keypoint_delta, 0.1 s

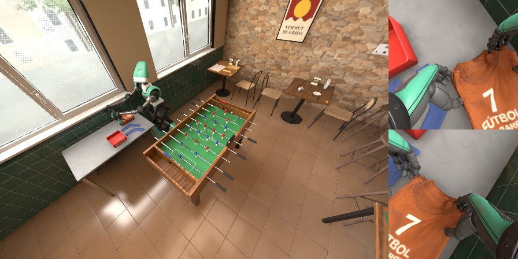R -1314 1367 1554, 42 82 39, -47 57 -67, 53, tips 15 14 125, 21 79 125, 4 86 126, -12 80 122, -27 82 109. L -1190 1370 1455, 16 78 60, 57 -57 59, 56, tips 15 -14 124, 19 -84 125, 5 -86 125, -12 -79 121, -27 -81 109. Base. Camera 1436, -4 74 67, 100 6 0

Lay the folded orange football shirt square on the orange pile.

R498493500492514489494502491t500500500i500500500m500494500r500500499l500500500 L499496499497506497489505488t500500500i501496501m500498502r499500501l499500500 B500500500
